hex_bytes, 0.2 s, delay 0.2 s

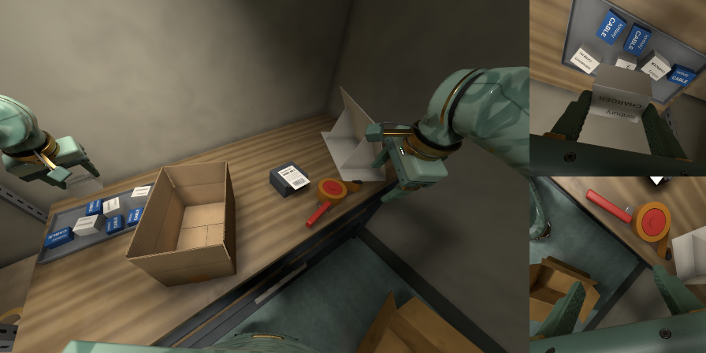R 274 295 283, 2 96 26, 6 -27 96, 80. L -496 337 330, -23 93 27, -76 0 -65, 59. Base. Head 3 45. Camera 577, 0 71 71, 100 0 0

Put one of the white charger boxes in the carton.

80080080080080080045591158E6C48847F59548D3800800800800800
